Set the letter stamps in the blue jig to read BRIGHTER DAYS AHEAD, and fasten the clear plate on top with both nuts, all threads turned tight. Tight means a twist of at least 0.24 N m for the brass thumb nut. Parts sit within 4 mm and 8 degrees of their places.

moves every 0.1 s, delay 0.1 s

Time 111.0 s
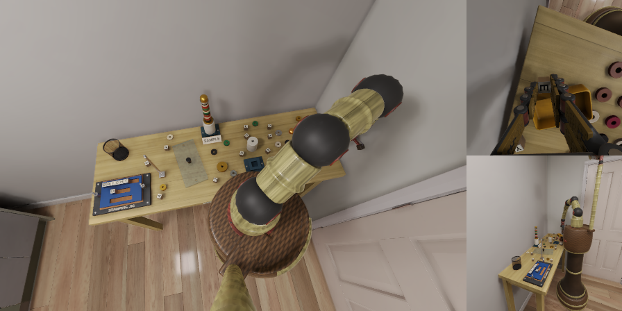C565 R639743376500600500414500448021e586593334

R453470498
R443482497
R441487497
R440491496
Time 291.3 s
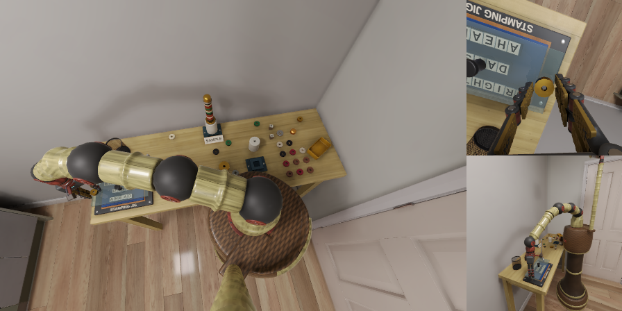C565 R323744316500600499427499432040e412618299

R502497500499441500500
R503498500499442500500
R503498500499442500500
R502498500499441500500
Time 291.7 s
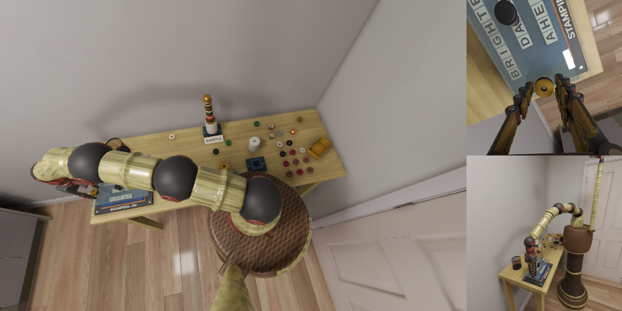C565 R323744316500600499491499400040e412618300

R502497500499441501500
R502497500500441501500
R502497500500442501500
R503498500500442500500
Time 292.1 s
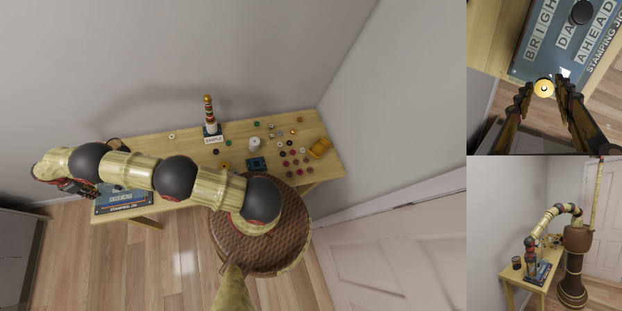C565 R323743316500600499575499434040e412618299

R503498500500441500500
R502498500499441500500
R502498500499441500500
R502498500500442500500
